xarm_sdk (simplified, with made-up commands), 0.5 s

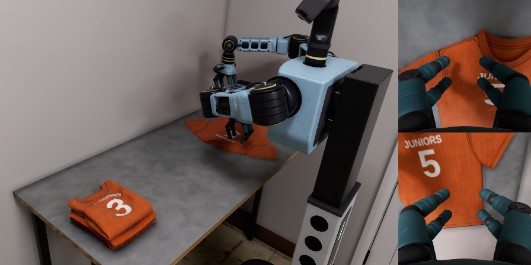R 554 -325 191, 0 0 -100, 99 -13 0, 41, tips 18 -29 131, 19 29 131, -19 29 131, -19 -29 131. L 362 -168 65, 0 1 -100, 100 1 0, 41, tips 19 29 131, 19 -29 131, -19 -29 131, -19 29 131. Base. Camera -274 1022 747, 52 -73 -45, -79 -61 8
right.set_servo_cartesian([553.7, -325.1, 191.1, 179.9, 0.3, 82.5])
right.set_gripper_position(314)
right.move_thumb(18.5, -28.5, 131.3)
right.move_index(18.6, 28.9, 131.2)
right.move_middle(-18.6, 28.5, 131.3)
right.move_ring(-18.6, -28.5, 131.3)
left.set_servo_cartesian([362.1, -167.7, 64.7, -179.9, -0.4, 90.7])
left.set_gripper_position(314)
left.move_thumb(18.7, 28.7, 131.4)
left.move_index(18.6, -28.9, 131.3)
left.move_middle(-18.6, -28.6, 131.1)
left.move_ring(-18.6, 28.6, 131.2)
base.move(0.0, 0.0, 0.0)

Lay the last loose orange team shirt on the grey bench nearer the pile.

right.set_servo_cartesian([553.9, -325.3, 190.8, 179.9, 0.2, 82.5])
right.move_thumb(18.5, -28.3, 131.3)
right.move_index(18.6, 28.4, 131.2)
right.move_middle(-18.6, 28.2, 131.3)
right.move_ring(-18.6, -28.1, 131.3)
left.set_servo_cartesian([361.9, -171.2, 23.7, -179.9, -0.3, 90.5])
left.set_gripper_position(319)
left.move_thumb(18.7, 28.3, 131.4)
left.move_middle(-18.6, -28.9, 131.1)
left.move_ring(-18.6, 28.9, 131.2)
base.move(0.0, 0.1, 0.0)
